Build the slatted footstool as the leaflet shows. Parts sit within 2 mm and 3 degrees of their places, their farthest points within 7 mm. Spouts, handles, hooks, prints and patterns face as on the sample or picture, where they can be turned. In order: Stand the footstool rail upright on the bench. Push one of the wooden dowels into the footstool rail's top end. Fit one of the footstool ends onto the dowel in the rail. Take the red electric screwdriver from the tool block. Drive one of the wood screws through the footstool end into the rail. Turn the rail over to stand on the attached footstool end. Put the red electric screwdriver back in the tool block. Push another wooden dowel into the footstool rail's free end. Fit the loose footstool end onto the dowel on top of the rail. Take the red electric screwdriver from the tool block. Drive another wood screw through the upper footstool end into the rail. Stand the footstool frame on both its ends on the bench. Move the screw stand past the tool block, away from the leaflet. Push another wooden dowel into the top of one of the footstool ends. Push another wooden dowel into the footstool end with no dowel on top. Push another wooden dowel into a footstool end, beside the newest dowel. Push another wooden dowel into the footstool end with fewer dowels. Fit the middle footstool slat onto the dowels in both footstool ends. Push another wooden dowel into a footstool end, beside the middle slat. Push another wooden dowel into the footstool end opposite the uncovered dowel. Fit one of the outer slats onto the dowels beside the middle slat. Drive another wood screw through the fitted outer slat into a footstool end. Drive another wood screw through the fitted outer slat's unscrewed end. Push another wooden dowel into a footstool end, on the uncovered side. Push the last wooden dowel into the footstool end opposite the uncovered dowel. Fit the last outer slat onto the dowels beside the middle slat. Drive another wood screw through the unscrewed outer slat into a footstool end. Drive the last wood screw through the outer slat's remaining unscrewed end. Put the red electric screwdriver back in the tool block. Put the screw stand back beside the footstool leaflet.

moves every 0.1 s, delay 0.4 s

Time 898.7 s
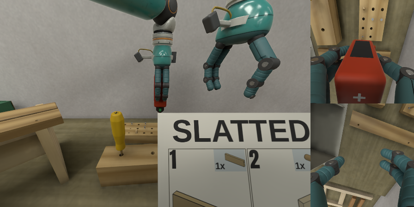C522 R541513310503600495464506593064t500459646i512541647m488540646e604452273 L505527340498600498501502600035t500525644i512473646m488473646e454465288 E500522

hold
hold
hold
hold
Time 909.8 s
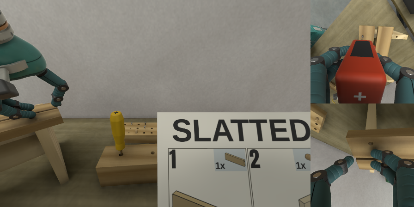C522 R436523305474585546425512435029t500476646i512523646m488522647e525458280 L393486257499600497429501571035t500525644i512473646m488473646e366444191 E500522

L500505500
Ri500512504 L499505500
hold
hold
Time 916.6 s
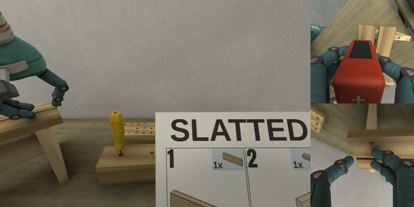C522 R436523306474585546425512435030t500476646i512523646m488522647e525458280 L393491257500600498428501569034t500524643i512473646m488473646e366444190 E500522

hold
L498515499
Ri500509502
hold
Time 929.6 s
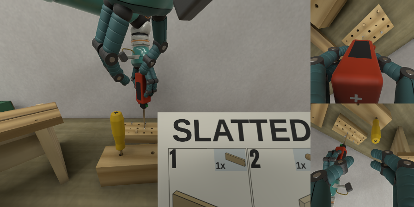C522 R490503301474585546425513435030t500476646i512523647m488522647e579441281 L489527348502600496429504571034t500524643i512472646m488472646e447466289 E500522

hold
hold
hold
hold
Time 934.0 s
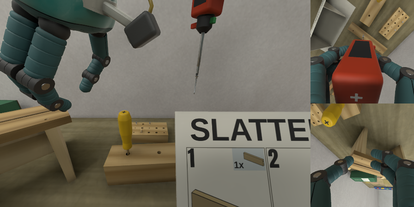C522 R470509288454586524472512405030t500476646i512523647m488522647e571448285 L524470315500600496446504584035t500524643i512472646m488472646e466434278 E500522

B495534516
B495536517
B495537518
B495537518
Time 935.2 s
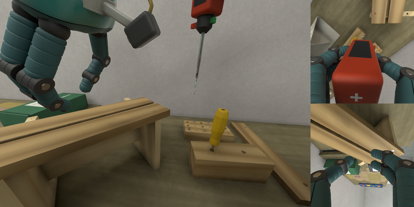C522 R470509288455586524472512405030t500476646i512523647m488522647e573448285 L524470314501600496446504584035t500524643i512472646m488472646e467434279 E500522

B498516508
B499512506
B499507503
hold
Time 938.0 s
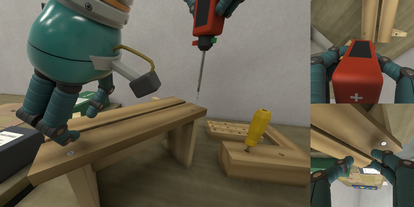C522 R470522287455586524471511405030t500476646i512523647m488522647e569455287 L525478314501600496447504585035t500524643i512472646m488472646e463438280 E500522

Ri500503502
Ri500504503
L500498500500499500500
Ri500505503
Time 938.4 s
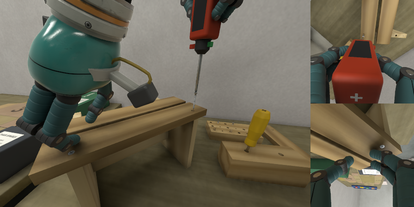C522 R469523287455586523471511405028t500476646i512520645m488522647e568458287 L524480314501600496447504584035t500524643i512472646m488472646e461439281 E500522

Ri500506503 L499499500
L499501500
Ri500507504 L500502500
Ri500508504 L500503501
L500503501
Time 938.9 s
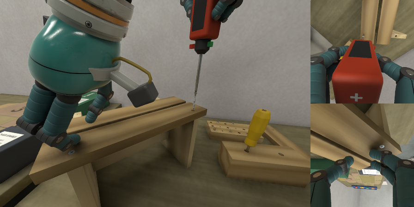C522 R469523287455586523471511405028t500476646i512520645m488522647e569458287 L524480314501600496446504584035t500524643i512472646m488472646e460439281 E500522

Ri500509504 L500502500
Ri500510504
hold
Ri500511503
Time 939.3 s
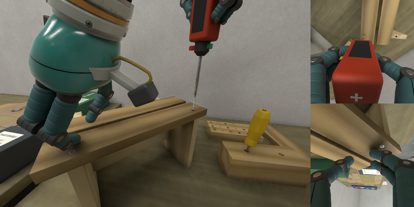C522 R470523287455586523471511405028t500476646i512520646m488522647e569457287 L524481314501600496446504584035t500524643i512472646m488472646e460440282 E500522

L500499501
Ri500512503 L499502501500501500500
L499505501
R501507500 L499506501
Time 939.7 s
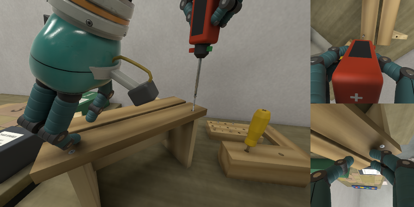C522 R470523287455586523471511405028t500476646i512520646m488522647e569457287 L524482314501600496446504584035t500524643i512472646m488472646e460440282 E500522

Ri500512504 L500505500t500457474m500540482
Ri500513504 L500504500
L499502500
L499501501
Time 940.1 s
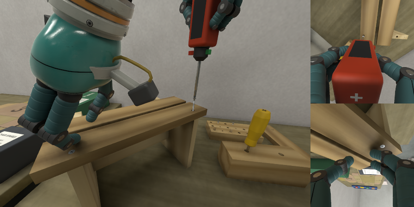C522 R470523287455586524471511405029t500476646i512521646m488522647e569457287 L524483314501600496447504585035t500524643i512472646m488472646e459441282 E500522

Ri500514504
L500499500
Ri500515504
L500499500
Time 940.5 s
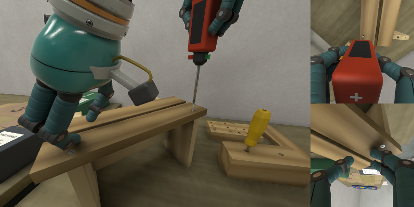C522 R470523287455586524471511405029t500476646i512521646m488522647e569457287 L524485314501600496447504584034t500524643i512472646m488472646e459442283 E500522

L500501501
Ri500515504 L500504501
Ri500516504 L499505500
L499506500
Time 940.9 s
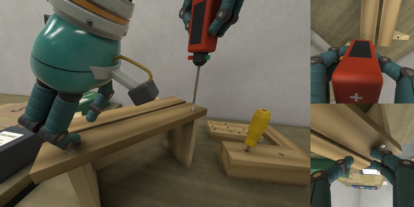C522 R470523287455586524471511405029t500476646i512521646m488522647e569457287 L524485314501600496447504584034t500524643i512472646m488472646e459442283 E500522

L499506501499500500500
Ri500517504
hold
hold
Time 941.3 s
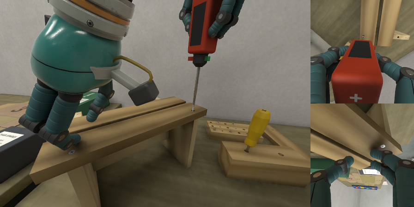C522 R470523287455586524471511405029t500476646i512522646m488522647e569457287 L524486314502600496447504584034t500524643i512472646m488472646e459442283 E500522

L500505500
Ri500518504
hold
L499506500
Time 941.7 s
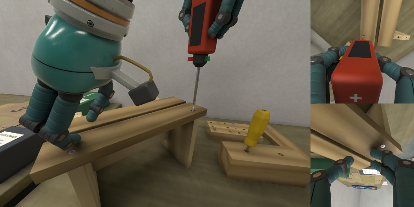C522 R470523287455586524471511405029t500476646i512522646m488522647e569457287 L524486314502600495446505584034t500524643i512472646m488472646e458442283 E500522

L499509500
Ri500519503 L499511500
L499512500
L499513501
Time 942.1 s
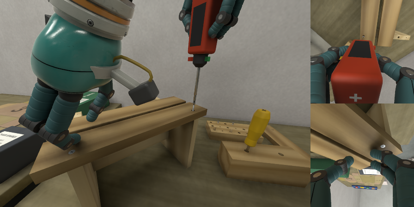C522 R470523287455586524471511405029t500476646i512522646m488522647e569457287 L524486314502600496446505584034t500524643i512472646m488472646e459442283 E500522

L500514501
Ri500519504
hold
hold
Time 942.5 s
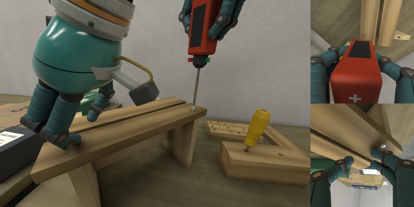C522 R470523287455586524471511405029t500476646i512522646m488522647e569457287 L524487314502600496446505584034t500524643i512472646m488472646e458443283 E500522

Ri500520504 L499514500
hold
hold
hold
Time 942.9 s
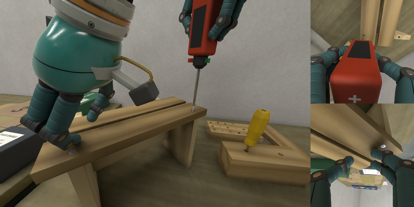C522 R470523287455586524471511405029t500476646i512522646m488522647e569457287 L524487314502600496446505584034t500524643i512472646m488472646e458443283 E500522

hold
hold
hold
Ri500521504
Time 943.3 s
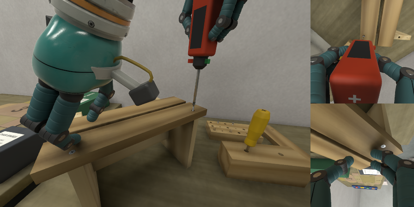C522 R470523287455586524471511405029t500476646i512522646m488522647e569457287 L524487314502600496446505584034t500524643i512472646m488472646e458443283 E500522

hold
hold
hold
Ri500521504 L499511500
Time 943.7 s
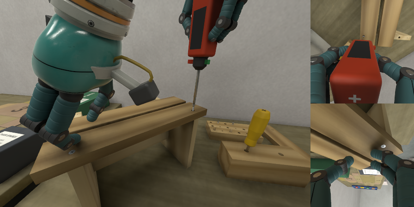C522 R470523287455586524471511405029t500476646i512523646m488522647e569457287 L524488314502600496446505584034t500524643i512472646m488472646e458443284 E500522

L499513500
L499515501
L499517501
L499517500
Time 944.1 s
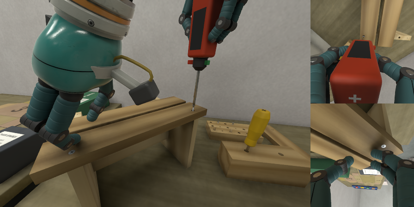C522 R470523287455586524471511405029t500476646i512523646m488522647e569457287 L524488314502600496446505584034t500524643i512472646m488472646e458443284 E500522

Ri500520504 L499518500
L499518501
L499518501
hold
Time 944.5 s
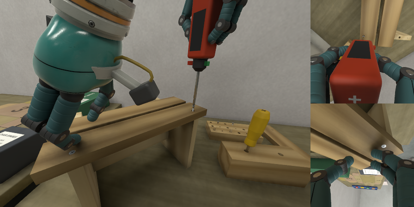C522 R470523288455586524471512405030t500476646i512523646m488522647e569457287 L524489314503600496446505584034t500523643i512472646m488472646e458444284 E500522

L499518501
L499518501
Ri500521504 L499518500
L499518500
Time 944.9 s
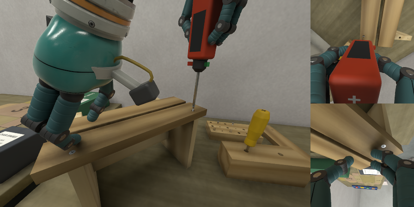C522 R470523288455586524471511405029t500476646i512523646m488522647e569457287 L524489314503600496446505584034t500523643i512472646m488472646e458444284 E500522

hold
L499518501499502501500
L499518501
hold
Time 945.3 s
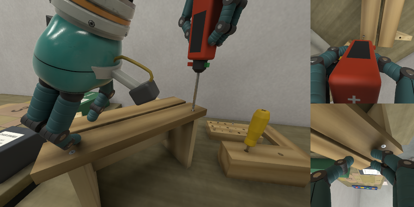C522 R470523288455586524471511405029t500476646i512523646m488522647e569457287 L524489314503600496446505584034t500523643i512472646m488472646e457444284 E500522

L499518500
L499519500
hold
Ri500521504
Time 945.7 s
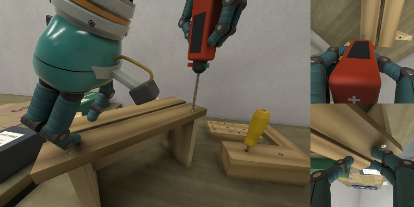C522 R470523288455586524471511405029t500476646i512523646m488522647e569457287 L524490314503600496446505584034t500523643i512472646m488472646e457444284 E500522

hold
L498518501
L498519501
hold
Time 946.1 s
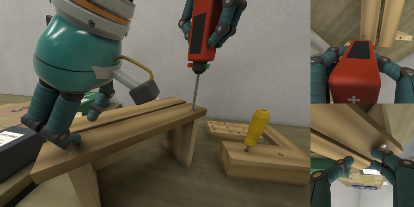C522 R470523288455586524471512405029t500476646i512523647m488522647e569457287 L524490314503600496446505584034t500523643i512472646m488472646e457444284 E500522

L499519500
hold
hold
L499519500
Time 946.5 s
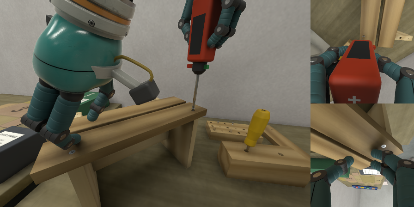C522 R470523288455586524471512405030t500476646i512523647m488522647e569457287 L524490314503600496446505584034t500523643i512472646m488472646e457445284 E500522

L499519500
hold
L499519501
L499520501
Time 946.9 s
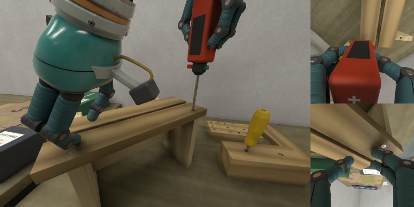C522 R470523288455586524471512405030t500476646i512523647m488522647e569457287 L524491314503600496445505584034t500523643i512472646m488472646e457445284 E500522

hold
hold
hold
L498519500
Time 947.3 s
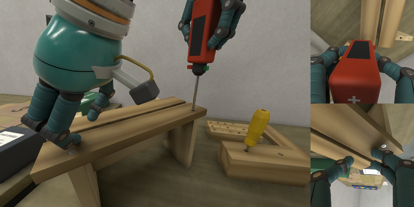C522 R470523288455586524471512405030t500476646i512523647m488522647e569457287 L524491314503600496445505584034t500523643i512472646m488472646e457445284 E500522

hold
L499519500
L499520500
hold
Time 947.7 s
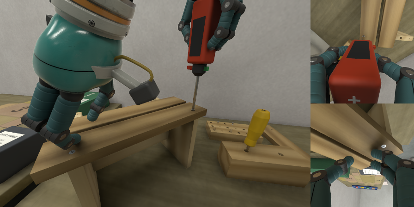C522 R470523288455586524471512405030t500476646i512523647m488522647e569457287 L524491314503600496445505584034t500523643i512472646m488472646e457445284 E500522

hold
hold
hold
hold
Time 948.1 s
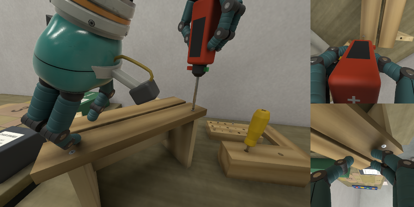C522 R470523288455586524471512405030t500476646i512523647m488522647e569457287 L524491314503600496445505584034t500523642i512472646m488472646e457445284 E500522

L499519500
L499519500
L499520500
hold
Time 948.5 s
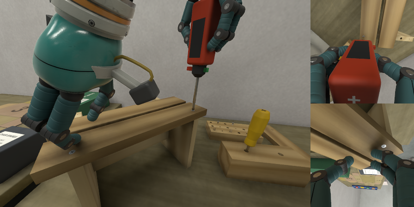C522 R470523288455586524471512405030t500476646i512523647m488522647e569457287 L524492314503600496445505583034t500523642i512472646m488472646e457445284 E500522

hold
hold
hold
hold
Ri500520503 L499519501
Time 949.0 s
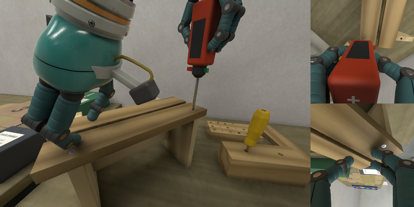C522 R470523288455586524471512405030t500476646i512523647m488522647e569457287 L524492314503600496445505583034t500523642i512471646m488472646e457445285 E500522

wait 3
L499516500
L499513500
L499509500
Ri500521503 L499504500
L499497500
Ri500520503 L500491500
L500486500
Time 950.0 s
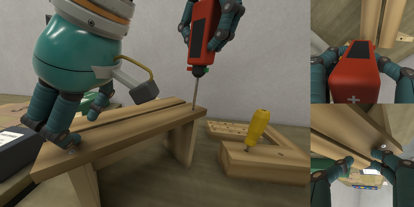C522 R470523288455586524471511405029t500476646i512523647m488522647e569457287 L524492314503600496445505583034t500523642i512471646m488472646e457445284 E500522

Ri500518503 L500487500
Ri500517503 L499493500
hold
Ri500516503
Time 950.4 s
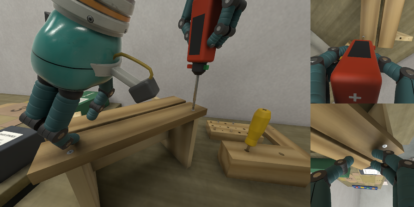C522 R470522287455586524471511405030t500476646i512525647m488522647e569457287 L524489314502600495446505584034t500524643i512472646m488472646e458444284 E500522

hold
Ri500515503
Ri500514503
L500503501
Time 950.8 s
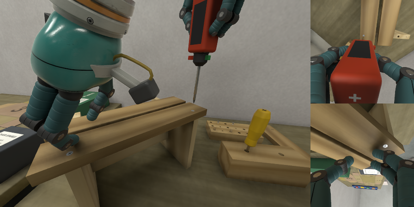C522 R470523287455586524471512405031t500476646i512526647m488522647e569457287 L524486314502600496447505585034t500524643i512472646m488472646e458442283 E500522

Ri500513503 L499504502
hold
Ri500512503
hold
Ri500512503
R500508499t500505500i500501502m500495500 L499498501
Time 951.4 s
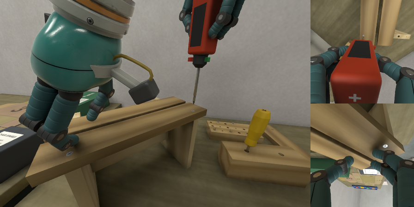C522 R470523287455586524471511405031t500476646i512525647m488522647e569457287 L524487314502600496447505585034t500524643i512472646m488472646e458442283 E500522

R500505499i500496501 L497486502
R500503500t500505500i500495500 L493475503500499500500
Ri500494500 L485476506500498500500
R501503501t500504499i500496499m500497499 L477485510500498500500
Rt500510496i500492497m500492497 L472490512500497500500
Rt500499500i500497500m500499500 L472491512499497500500
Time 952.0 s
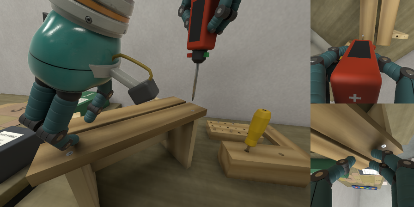C522 R470523287455586523471511405024t500480646i512523647m488519647e569457287 L523483314502600495447505585034t500524643i512472646m488472646e459441283 E500522

R500501500t500497501m500502501 L472492512499497500500
Ri500501501 L472494512500497501500e481494498
Ri500502501 L471495512500497501500e481492497
L471495511500497500500e481494498
